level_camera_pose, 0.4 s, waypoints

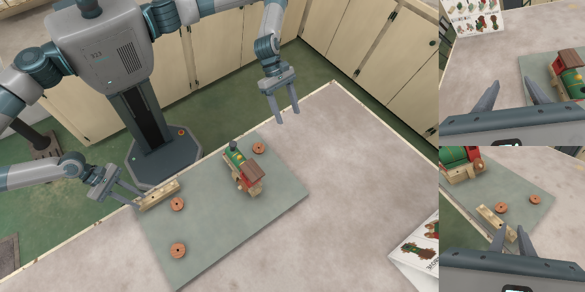R -322 910 253, 63 73 -25, -37 0 -93, 30. L 236 785 538, 37 75 -55, -83 0 -55, 71. Base. Camera 1008, -2 88 47, 100 3 0
R419727313563573475463500407030 L559696385537575445417500445071 B500500500

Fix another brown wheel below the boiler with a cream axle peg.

R420732313 L559696384
